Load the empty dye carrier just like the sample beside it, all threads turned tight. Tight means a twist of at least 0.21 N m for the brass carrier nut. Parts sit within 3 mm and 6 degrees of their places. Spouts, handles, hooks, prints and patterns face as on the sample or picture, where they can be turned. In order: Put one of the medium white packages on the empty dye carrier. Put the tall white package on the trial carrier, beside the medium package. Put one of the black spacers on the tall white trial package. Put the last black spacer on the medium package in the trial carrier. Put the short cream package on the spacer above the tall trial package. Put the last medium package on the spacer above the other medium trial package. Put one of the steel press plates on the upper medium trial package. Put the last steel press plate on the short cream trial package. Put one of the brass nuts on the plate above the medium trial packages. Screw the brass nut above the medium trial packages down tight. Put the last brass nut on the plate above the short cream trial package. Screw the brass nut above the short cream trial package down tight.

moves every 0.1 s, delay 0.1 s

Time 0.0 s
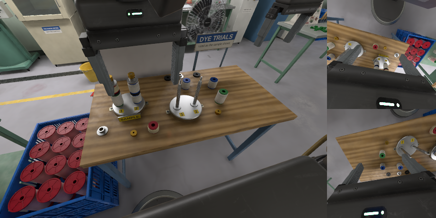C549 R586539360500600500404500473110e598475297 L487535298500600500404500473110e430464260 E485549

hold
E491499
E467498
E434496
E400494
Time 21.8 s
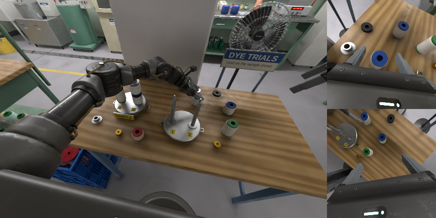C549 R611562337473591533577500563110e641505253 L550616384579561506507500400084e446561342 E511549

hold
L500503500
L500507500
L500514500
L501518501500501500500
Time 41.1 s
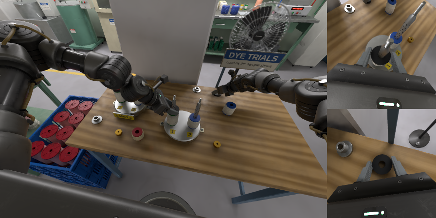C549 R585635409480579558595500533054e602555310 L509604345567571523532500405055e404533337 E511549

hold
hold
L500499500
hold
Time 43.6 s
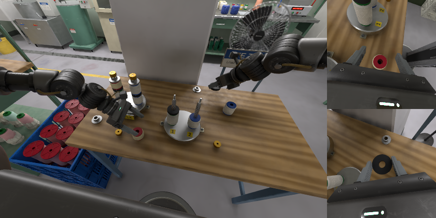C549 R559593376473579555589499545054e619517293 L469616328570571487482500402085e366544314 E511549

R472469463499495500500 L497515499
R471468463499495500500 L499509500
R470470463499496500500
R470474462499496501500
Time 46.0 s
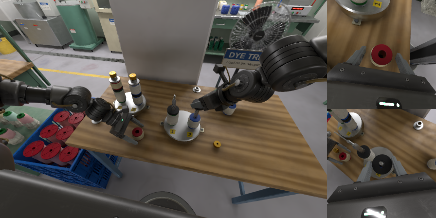C549 R532591341465579551583500556054e611509294 L468632327569571487481500402085e368552317 E511549

R500538499
R500533499
R500525499
R500517499
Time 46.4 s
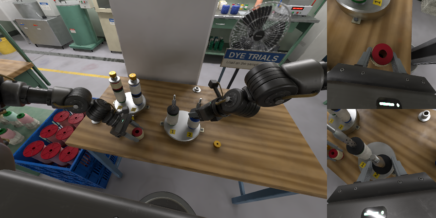C549 R532605340466579551583500556054e611520300 L468633327569571487481500402053e368553317 E511549

R499511499500500500520
R500505499
hold
hold
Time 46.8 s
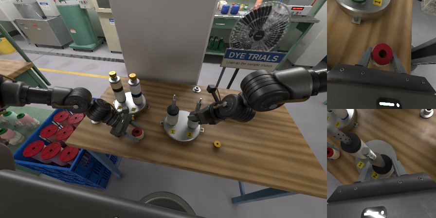C549 R532609340466578552583500556054e611525301 L468633327569571487481500402052e368553317 E511549

hold
hold
hold
hold
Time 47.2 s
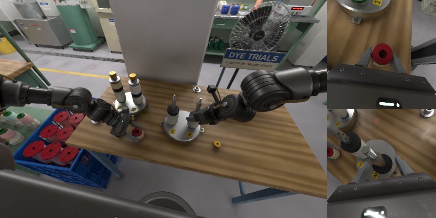C549 R532609340466579551583500556074e612525301 L468633327569571487481500402052e368553317 E511549

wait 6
R502495497 L500494500
R504490493e503487494 L501487500
R509482489 L502478501
R514476487 L505470502e499481500
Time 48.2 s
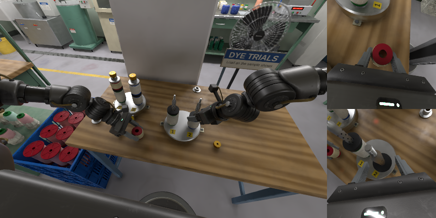C549 R533607338466579551583500556074e612523300 L468630327569571487481500402052e368552316 E511549

R526473491500499500500 L510460503
R537476498500497501500 L515453504
R544488512501495502500 L518449507
R545501524502494502510 L520449507
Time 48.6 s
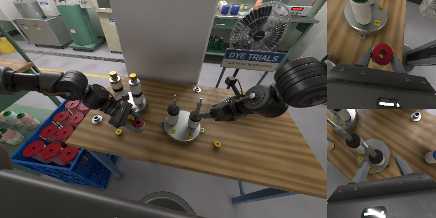C549 R545597336464578551581500558074e623517289 L472613329569571487481500402052e368543317 E511549

R544509532503493502500e532527473 L520450508e513470506
R542511534503493502500 L520450509e514468506
R541511533503493502500 L521450509e517470506
R542512533503493502500 L524451509e519472507
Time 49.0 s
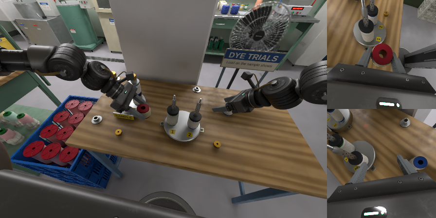C549 R562600349457575549576501566084e637527277 L480593332569571487481500402052e373531319 E511549

R543512533503493502500 L528453510e523472509
R541513532503493502500 L531458512e527474510
R536516529502494502500 L536466514e533479514
R530518525502496502500 L539477515e536485516
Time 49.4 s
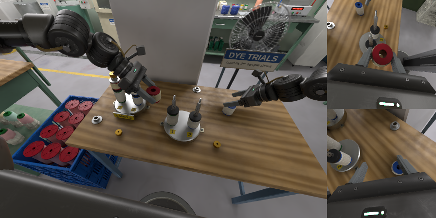C549 R579605362449572547568500573084e641534275 L492575337569571487481500402052e382520322 E511549

R522518518501497501500 L537490514e535491516
R515520511 L531499512e530497514
R506517505 L522504509e522501511
R502514502 L516506506e516502508
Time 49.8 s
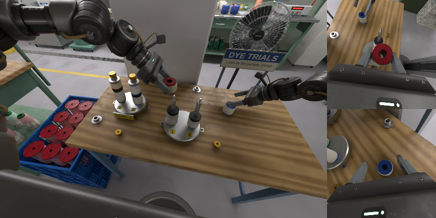C549 R587613369446571546565501576084e639540278 L506571342569571486481500402052e396516329 E511549

R500507500501500500500 L511508504
R500502500 L507508502
L503505502
hold
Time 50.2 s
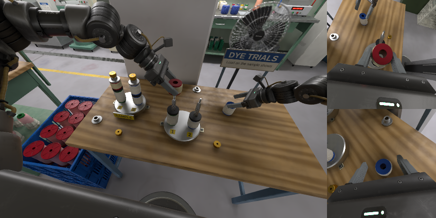C549 R588616369446571546565500576084e639542279 L510574344569571487481500402052e401517331 E511549

L500500500
hold
hold
R500503500 L500505499
R499507500 L499510498
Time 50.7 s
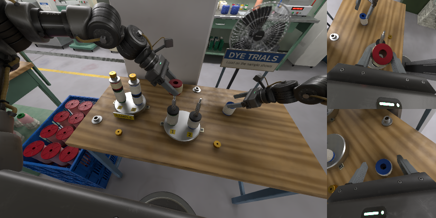C549 R588616369446571546566500576084e639542279 L510574344569571487481500402052e402517332 E511549

R499515501 L499517499
R499520501 L499521500
R500521501 L500523500499500500500
R500519500 L500524500
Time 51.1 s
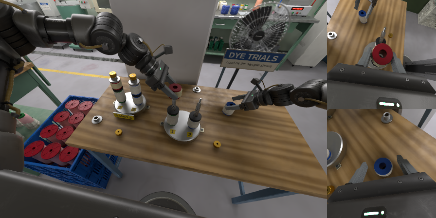C549 R587623369446571546565500576084e638547281 L510582343569571487481500402052e402522334 E511549

R500515500 L500527499
R500510499500500500464 L500531499
L499530499
R499501500 L499525499500500500500
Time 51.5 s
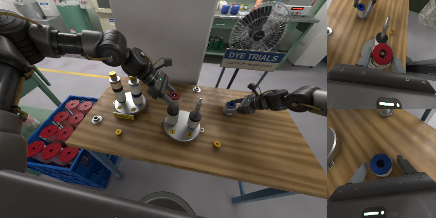C549 R587628369446571546565500576084e638549281 L510592343569571486481500402052e402528335 E511549

L500517499e501507502
L500511500500500500522
L499505500
hold
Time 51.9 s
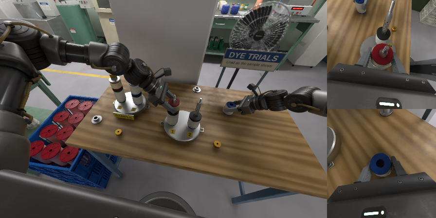C549 R587628369446571546565500576052e638549281 L510599343570571486481500402054e403532337 E511549

hold
hold
hold
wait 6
R500494499 L496496500
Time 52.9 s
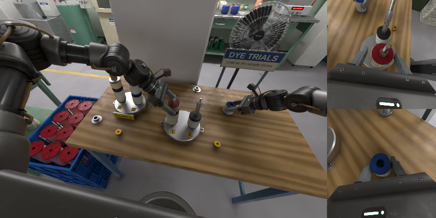C549 R587628369446571546565500576051e638549281 L510600343569571486481500402074e403532337 E511549

R499486499 L491492501
R495476497 L483488502
R489468494 L476488503
R480460490 L465491504500499501500
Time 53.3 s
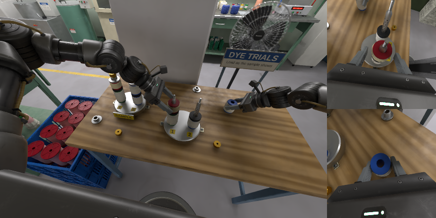C549 R586621369446571546566500576051e638546280 L505596344570571486481500402074e399530335 E511549

R472456487e502472493 L456496505500498501482
R467455484500500500500 L449503505500497501500
R465456482 L446509505500496502500
R464457482 L446513504500496502500e462505475
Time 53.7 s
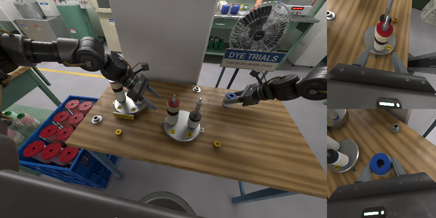C549 R575604363447571547566500575051e639536277 L487596346569571489484500401056e385530328 E511549

R464457482 L446514504500496502500
R464457482 L446514504501495503500
R463457482 L446514504500495503500
R463458482 L447514504500495503500
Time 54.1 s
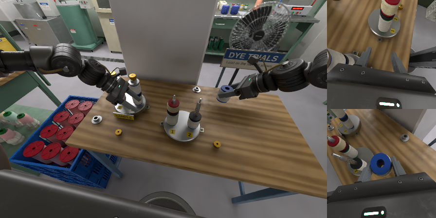C549 R560587356447571547566500575051e638527276 L465602348567574494491500400056e370533317 E511549

R463459482e485468503 L446514505500495503500
R463462482 L447514505500496502500
R462466481 L446514504500496502500e479507473
R465476482 L445514504500495503500e482506474
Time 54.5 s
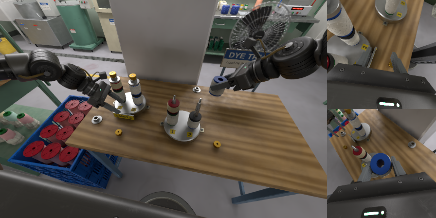C549 R545571348447571547566500575051e632514278 L443607350566575498497500400056e358537305 E511549

R469486485500500500500 L447513505500495503500e483510476
R477497488 L448515504500496502500e484514477
R482504492 L448516504500496502500
R489509494 L454518503500497502500
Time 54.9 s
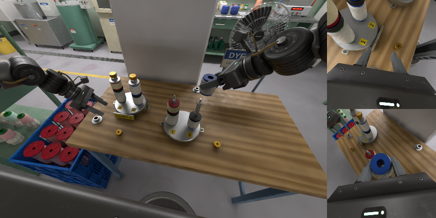C549 R534566342447571547566500575051e625507281 L422613351564577502504500400056e351542295 E511549

R493510496 L462519503500497502500
L474520502
L483520501
L491517501500500501500
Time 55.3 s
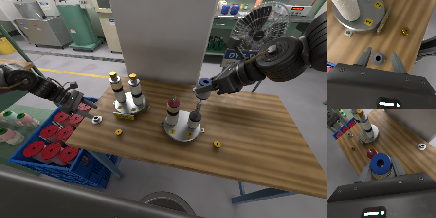C549 R531569341447571547566500575051e623508283 L407621352562578504507500400056e349545290 E511549

L496514501
L499508500
hold
hold
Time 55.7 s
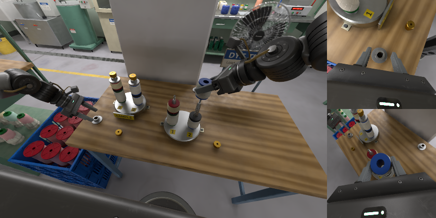C549 R531569341447571546566500575051e623508283 L406626352562579504507500400056e349546291 E511549

R500500499
hold
R500503500
R500507499
R500512499
R500517499
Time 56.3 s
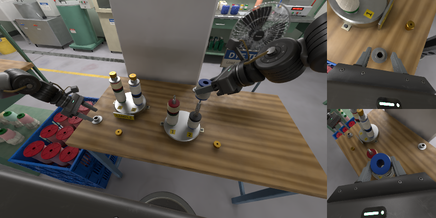C549 R531571341447571546566500575051e624508284 L406626352561579504507500400056e349546291 E511549

R500520499
R500522500
R500523500
R500527500e500516508
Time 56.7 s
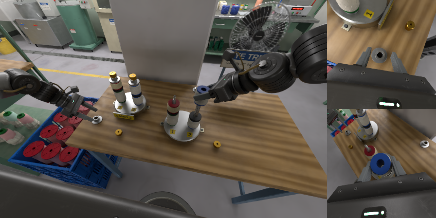C549 R531579341447571547566500575051e624514286 L406626352561579504507500400056e349546291 E511549

R501531499e499519509
R500540498e500526511
R500535499
R500528499
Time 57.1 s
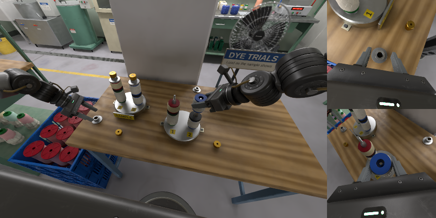C549 R531590341447570548566499575053e624521290 L406626352561579504507500400056e349546291 E511549

R500519499
R500512499
R500507499500500500520
R500503499
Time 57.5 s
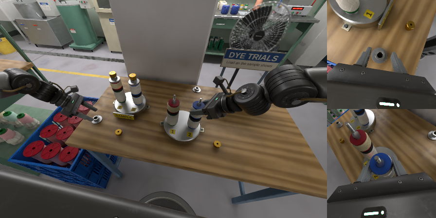C549 R531599341447570547566500575055e625528292 L406625352561579504507500400056e349546291 E511549

hold
hold
hold
R500500500
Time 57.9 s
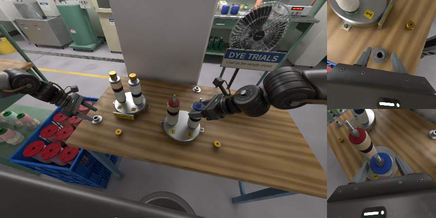C549 R531600341447570547566500575074e625529292 L406625352561579504507500400056e349546291 E511549

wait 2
R500494500
R500487500
R500476500
R501468502499501499500e497472493
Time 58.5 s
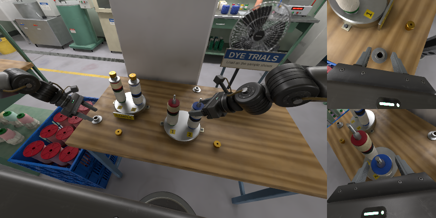C549 R531597341447570547566500575074e625527292 L406625352561579504507500400056e349546291 E511549

R503465510497502497500e490464495
R506468519494504494500
R509483527492507491500
R510499530490509489500
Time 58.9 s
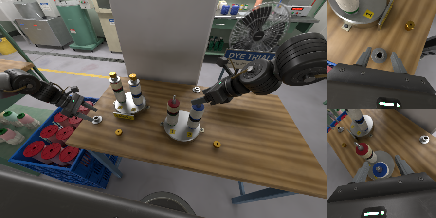C549 R533584348455577544570500571074e619512291 L406626352561579504507500400056e349546291 E511549

R511511530488510489500
R511515529488511490482
R511517529488513490500
R511517529489513491500
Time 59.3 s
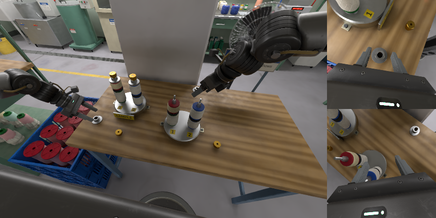C549 R537588358471588537579501562074e608509297 L406626352561579504507500400056e349546291 E511549

R511517530489514492500
R511519532490515494500
R511520534492516495500
R512521537494518497500
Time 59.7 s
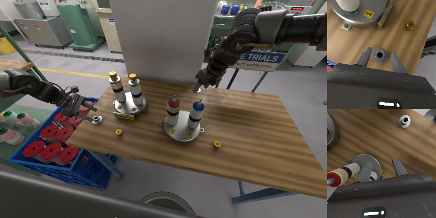C549 R541596371486595527589501545056e593512306 L406626352561579504507500400056e349546291 E511549

R511521540498519498500
R511521542502519500500
R511520541506518501500
R512519541509518501500
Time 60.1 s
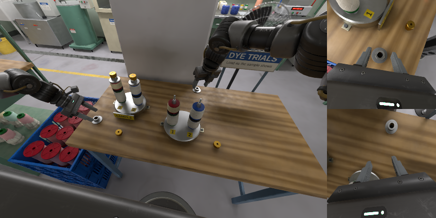C549 R546604387494596526598500520056e579521313 L406626352561579504507500400056e349546291 E511549

R511518540511516501500
R510517540514515500500
R510517538515514499500
R509518536516513499500
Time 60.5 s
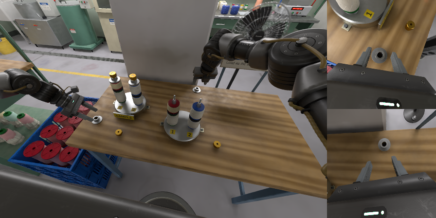C549 R550611403501591541600500498056e572532317 L406626352561579504507500400056e349546291 E511549

R509518532515511499500
R508519527514508498500
R506519521511506498500
R504520515508504499500
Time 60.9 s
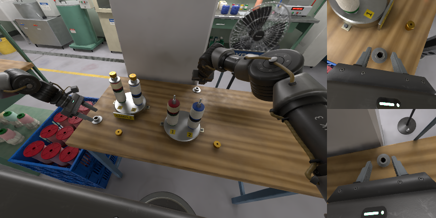C549 R553619415510582557599500484056e567543319 L406626352561579504507500400056e349546291 E511549

R502518508
R502515504
R501508501
hold
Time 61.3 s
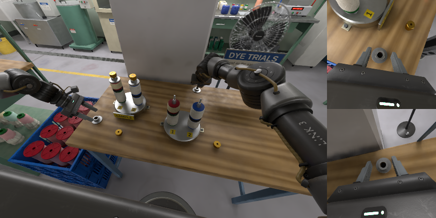C549 R554626418512579560598500481056e564551319 L406626352561579504507500400056e349546291 E511549

hold
hold
hold
R500503501
R500507501
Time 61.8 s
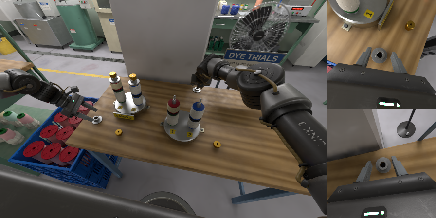C549 R554626418511579560598500481056e564552319 L406626352561579504507500400056e349546291 E511549

R499513500500501500500e496515498
R500515500e495518499
R501514500
R501509500
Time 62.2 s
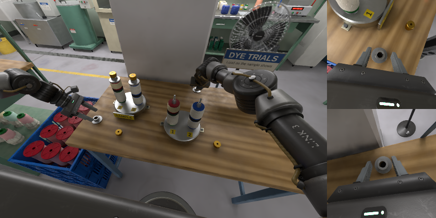C549 R554631418512579560598500480056e562557319 L406626352561579504507500400056e349546291 E511549

R500505500
hold
R500500500
R500500499500500500460
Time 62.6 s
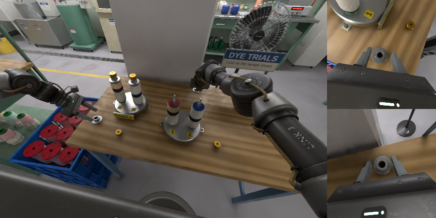C549 R554633418512579560598500480056e561559319 L406626352561579504507500400056e349546291 E511549

R500500499500500500460
R500499500500500500460
R501499500500500500461
hold
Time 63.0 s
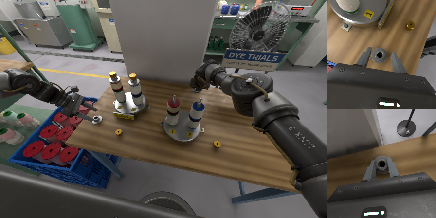C549 R554633418512579560598500480031e561559319 L406626352561579504507500400056e349546291 E511549

hold
hold
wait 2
R500493500
R499486498501500500500
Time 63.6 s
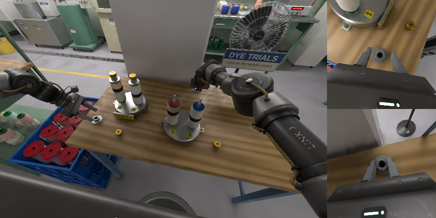C549 R554633418512579560598500480031e561559319 L406626352561579504507500400056e349546291 E511549

R498475493
R497468486
R494462475
R491460466
